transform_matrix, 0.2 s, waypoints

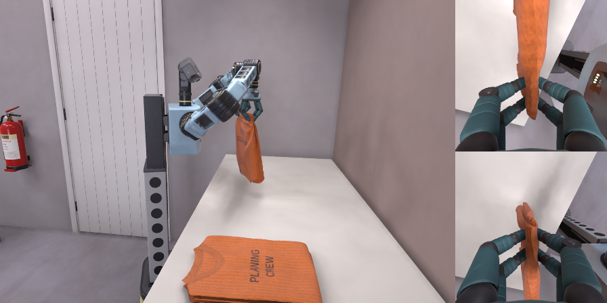R 325 -259 373, 0 0 -100, -100 0 0, 5, tips 17 -12 128, 19 9 129, -19 10 129, -19 -10 129. L 326 -69 372, 0 0 -100, -100 0 0, 5, tips 20 11 127, 19 -11 129, -19 -10 128, -19 11 129. Base. Camera -43 -1504 544, 20 95 -24, 98 -21 1
right matrix: -0.003 -1.000 -0.002 0.325 -1.000 0.003 -0.003 -0.259 0.003 0.002 -1.000 0.373; gripper: 0.005; thumb: 0.017 -0.012 0.128; index: 0.019 0.009 0.129; middle: -0.019 0.010 0.129; ring: -0.019 -0.010 0.129
left matrix: 0.004 -1.000 0.000 0.326 -1.000 -0.004 -0.003 -0.069 0.003 0.000 -1.000 0.372; gripper: 0.005; thumb: 0.020 0.011 0.127; index: 0.019 -0.011 0.129; middle: -0.019 -0.010 0.128; ring: -0.019 0.011 0.129
base: 0.000 0.000 0.000

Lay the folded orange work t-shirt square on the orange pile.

right matrix: -0.004 -1.000 0.000 0.324 -1.000 0.004 -0.003 -0.260 0.003 0.000 -1.000 0.374; gripper: 0.000; thumb: 0.018 0.011 0.116; index: 0.019 -0.026 0.103; middle: -0.019 -0.025 0.103; ring: -0.019 0.025 0.104
left matrix: -0.003 -1.000 0.003 0.324 -1.000 0.003 -0.003 -0.070 0.003 -0.003 -1.000 0.372; gripper: 0.000; thumb: 0.019 -0.010 0.116; index: 0.019 0.024 0.104; middle: -0.019 0.024 0.104; ring: -0.019 -0.024 0.104
base: -0.014 -0.044 -0.026
